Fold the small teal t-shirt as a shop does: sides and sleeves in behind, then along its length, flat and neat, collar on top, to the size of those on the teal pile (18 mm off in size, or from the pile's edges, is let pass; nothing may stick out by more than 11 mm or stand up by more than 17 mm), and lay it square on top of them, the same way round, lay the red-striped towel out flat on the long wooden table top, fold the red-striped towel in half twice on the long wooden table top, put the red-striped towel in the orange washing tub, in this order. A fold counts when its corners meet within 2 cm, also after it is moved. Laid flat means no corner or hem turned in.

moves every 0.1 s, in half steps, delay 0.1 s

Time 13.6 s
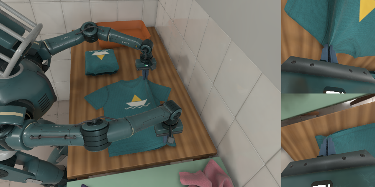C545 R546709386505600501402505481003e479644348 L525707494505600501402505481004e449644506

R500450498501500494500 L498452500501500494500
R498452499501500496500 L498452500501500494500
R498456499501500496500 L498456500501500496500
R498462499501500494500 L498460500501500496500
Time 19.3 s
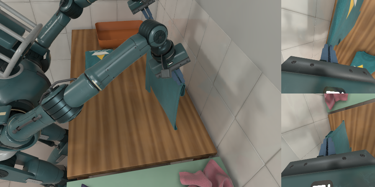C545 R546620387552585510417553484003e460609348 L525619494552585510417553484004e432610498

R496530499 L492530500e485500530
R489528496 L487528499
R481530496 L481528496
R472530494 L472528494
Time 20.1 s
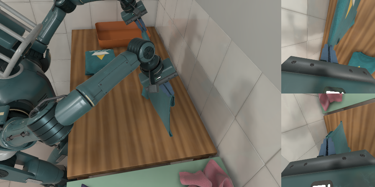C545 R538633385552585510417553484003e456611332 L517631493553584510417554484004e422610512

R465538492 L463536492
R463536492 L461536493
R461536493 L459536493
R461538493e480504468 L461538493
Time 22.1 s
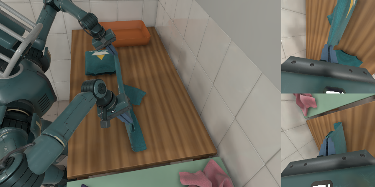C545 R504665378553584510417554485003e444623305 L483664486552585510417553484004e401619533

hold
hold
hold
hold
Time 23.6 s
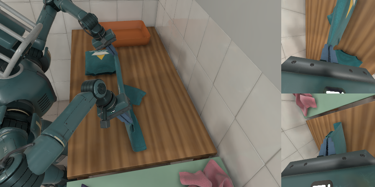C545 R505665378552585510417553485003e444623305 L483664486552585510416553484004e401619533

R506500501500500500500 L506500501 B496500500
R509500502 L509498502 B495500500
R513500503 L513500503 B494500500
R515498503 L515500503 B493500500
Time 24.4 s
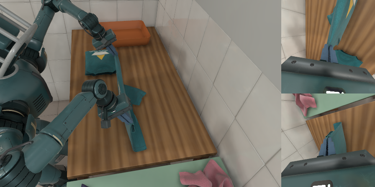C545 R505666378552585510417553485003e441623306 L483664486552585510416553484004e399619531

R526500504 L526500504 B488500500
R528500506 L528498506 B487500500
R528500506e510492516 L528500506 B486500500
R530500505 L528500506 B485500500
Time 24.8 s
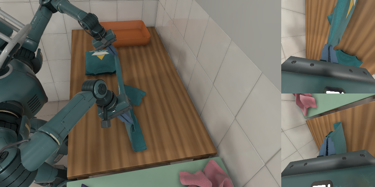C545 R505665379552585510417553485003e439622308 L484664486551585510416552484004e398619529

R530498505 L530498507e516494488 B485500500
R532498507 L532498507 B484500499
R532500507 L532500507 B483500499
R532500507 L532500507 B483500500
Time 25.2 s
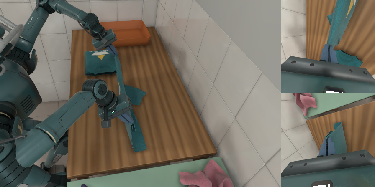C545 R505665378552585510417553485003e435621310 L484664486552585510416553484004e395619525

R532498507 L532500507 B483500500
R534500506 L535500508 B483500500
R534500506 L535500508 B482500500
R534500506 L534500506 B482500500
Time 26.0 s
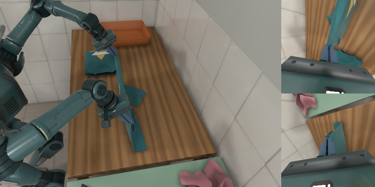C545 R505665378552585510417553485003e428622315 L484664486551585510416552484004e390620517

R532500505e511498522 L532500507 B484500500
R532500507 L532500507 B484500500
R532500505 L530500507 B485500500
R528498506 L528500506 B486500500
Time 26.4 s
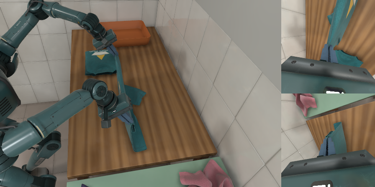C545 R505666378552585510416553485003e424622319 L484664486551585510416552484004e388622513

R526500506 L526500506 B486500499
R526500506 L526500506e517500484 B486500499
R523498503 L524498505 B488500500
R521500503 L522498505 B489500500
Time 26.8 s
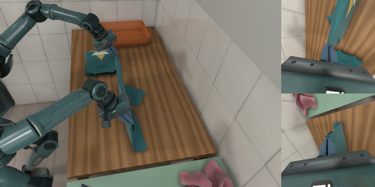C545 R505665378552585510416553485003e421623322 L484664486551585510416552484004e386623509

R521500503 L522502505 B490500500
R517500504 L517500504 B491500500
R515500503 L515500503 B492500500
R515500503 L513500503 B493500500
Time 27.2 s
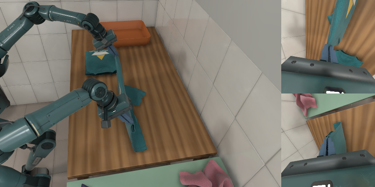C545 R505665378552585510417553485003e419624324 L484664486552585510416553484004e385624505

R513498501 L511500504 B494500500
R509500502 L509500502 B495500500
R507500503 L506500501
B498500500
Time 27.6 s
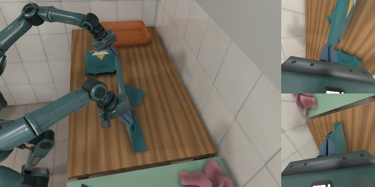C545 R505665378552585510417553485003e418625326 L484664486552585510416553484004e385625503

R502500500 L502500501
hold
hold
hold
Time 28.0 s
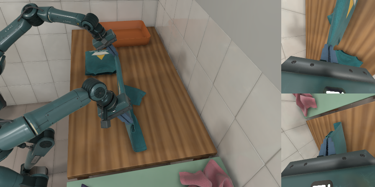C545 R505665378552585510417553485003e417625326 L484664486552585510416553485004e384625503

hold
hold
R500500500
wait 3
R491508498 L489508498
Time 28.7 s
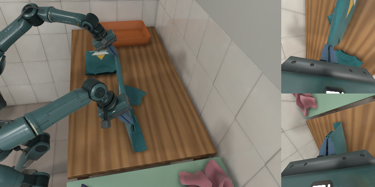C545 R505665378552585510417553485003e417625326 L484664486552585510416553485004e384625503

R481518496500500498500 L481518496500500498500
R472524494 L474524494
R470528495501500498500 L470528495501500498500
R468532493501500498500 L466532494501500498500
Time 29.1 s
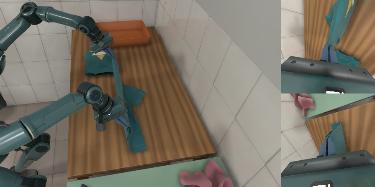C545 R501669377553584510417554485003e416625322 L480668485553585510417553485004e382625506

R463534492501500496500 L463534492501500496500
R459538491 L459538493
R457540492499500496500 L457540492499500496500
R457542492 L455542490499500496500
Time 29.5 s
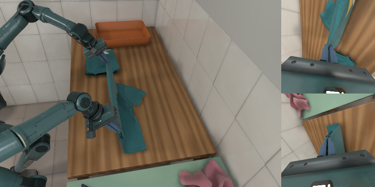C545 R493677376555583510419556485003e413626315 L472675484555583511418556485004e376625512

R455544490501500496500 L453544491501500496500
R452546489e487522462 L453546491e478518528
R451546491501500496500e489528463 L451546491501500498500e478524530
R451548491 L451546491501500496500
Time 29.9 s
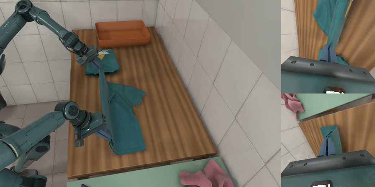C545 R483686374557581511420558485003e410629307 L462685482557581511420558485004e371627518

R451546491501500496500 L451546491
R452546489 L450546489501500496500e482532527
R455546490500500498500e493536471 L453544491e484538526
R455544492499500496500 L455542492499500496500
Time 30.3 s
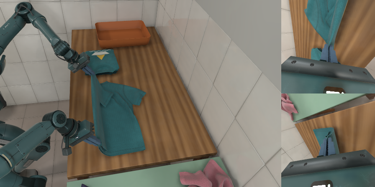C545 R472696372559580511422560485003e407634301 L451695480560579511422561486004e366632523

R456542490 L457540492501500496500
R459538491501500496500 L457538492
R463538492 L461538493500500498500e491528514
R466534494e496528484 L466534494500500498500e492536516
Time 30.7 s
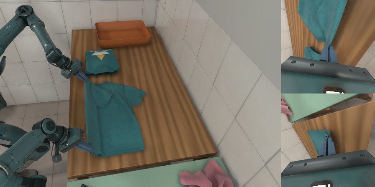C545 R463704370562578512424563486003e406640296 L442703478562578512423563486004e364638527

R468530493500500498500e496536482 L468530493501500498500
R472526494 L472526494501500498500
R478522495501500498500 L476520495
R487514497 L485514499
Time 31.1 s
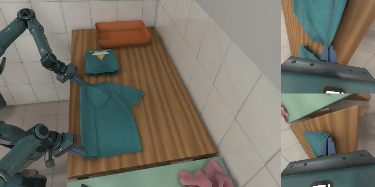C545 R457710369563577512424564486003e405646293 L436709477563577512424564486004e362643530

hold
L500500500
L502498500500500498500
hold
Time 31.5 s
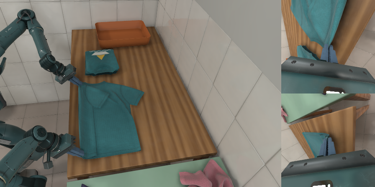C545 R456712369563577512424564486003e404647292 L435710477563577512424564486004e362645530

L500500500
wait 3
R496502499500500498500 L496502501
R491506498 L492506500
R489510498 L489510498
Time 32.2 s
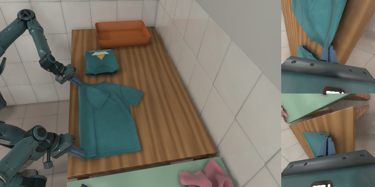C545 R455712369563577512425564486003e404648292 L435710477563577511425564486004e361645530

R489510498 L487510497
R489512496 L485510497
R489510496 L485510497
R489510498 L487510499
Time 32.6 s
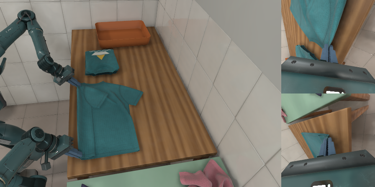C545 R453714368563576512425564486003e404649292 L432712476563577512425564486004e361646531

R491508498 L491508498502500500500
L496504499
R498502499
hold
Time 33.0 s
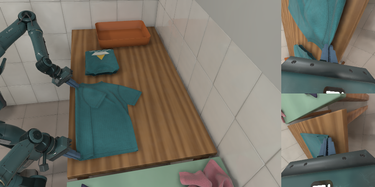C545 R451715368563576512425564486003e404650291 L430714476563576512425564486004e361647531

hold
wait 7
R502498501500502500515 L502498501500500500514
R504496501 L504496501498500500500
R506494501 L504496501
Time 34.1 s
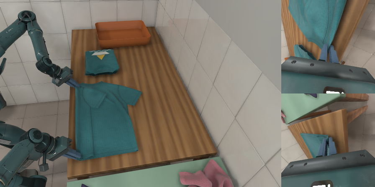C545 R452715368563577512425564486011e404650291 L430714476563577512425564486012e361647531

R504494501 L504496501
hold
L500498500
R494498499 L493498497
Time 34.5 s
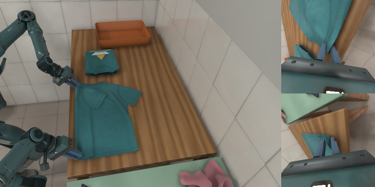C545 R452715368563577511425564487018e404649292 L431713476563577512425564486018e361647531

R485496497 L485496497
R478492495 L478492495
R474488494498500500504 L474488494500500502504
R474480496497500507500 L474478496500500508500
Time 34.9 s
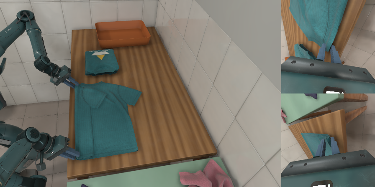C545 R449713368563577511425564486018e403650290 L428712475563577511425564486018e359647532

R476468495495500515508 L477468497497500515507
R487452497495500524500e491464504 L487452499495500524500
R498440499495500530508e494454510 L500442500495500530508
R513432503494500534500 L515432503494500534500
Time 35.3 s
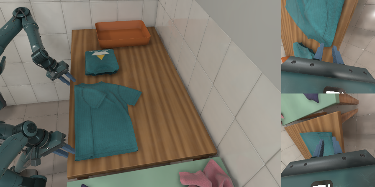C545 R445705367553584509417554485032e400646290 L424704475553584510417554485032e356643532

R529432508494500534500 L528432506494500534500e521452475
R544438510494500534500 L545440506493500532500
R548450511495500532500 L549452507493500530500
R531472509 L534472504494500520500
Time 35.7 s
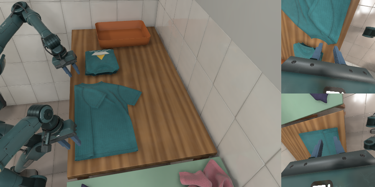C545 R452692368531595505407532483036e403636296 L431690476531595506407532483036e360634527

R511492504499500506500
hold
hold
L500500502 B501500500
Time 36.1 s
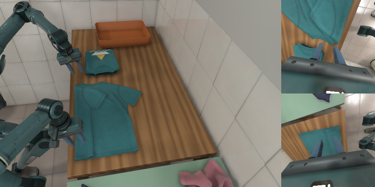C545 R455689369526597504405526482036e406634300 L434688476525597504405526482036e364632524

B508500500
B522500500
L504502501500500502500 B538500500
L504504501 B550500500
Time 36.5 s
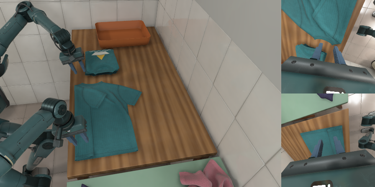C545 R460689370526596504405527482036e410634300 L439688478526596504405526482036e368632525

B557500499
B558500499
B556500500
B547500500
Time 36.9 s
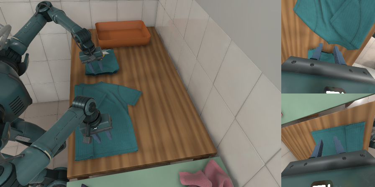C545 R484690374526596504405526483036e432634304 L462688482525597505405525483036e390632529

B535500500
L498498499 B519500500
hold
hold
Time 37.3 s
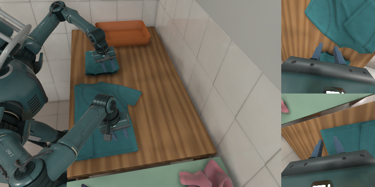C545 R497690377526597504405526483036e447634308 L476688485525597504405525482036e406632532

hold
hold
hold
hold
R509504502499500502500 L515500492499500502500
